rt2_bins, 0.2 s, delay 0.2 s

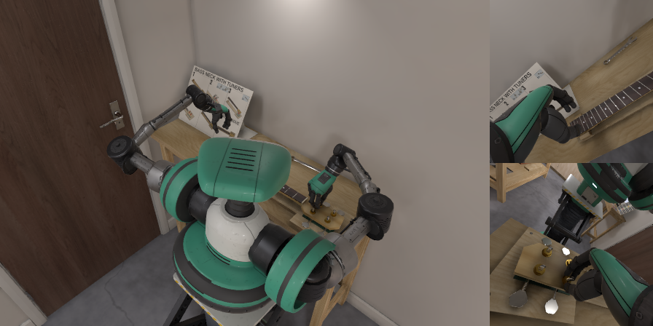R 470 -15 922, 1 1 -100, -98 19 0, 9, tips 12 33 125, 24 58 125, 6 57 125, -10 40 60, -21 39 54. L 417 464 1080, -1 0 -100, -100 1 1, 33, tips 15 -23 124, 23 -71 125, 6 -71 125, -10 -40 66, -21 -39 60. Base. Camera -370 -400 1890, 56 51 -65, 68 -73 0

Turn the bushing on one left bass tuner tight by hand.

0 128 127 129 128 129 41 255 128 128 128 128 128 128 128 128 128 128 128 128 128 128 128 128 128 128 128 128 128 167 128 128 128 128 128 128 128 128 128 128 128 128 128 128 128 128 128 128
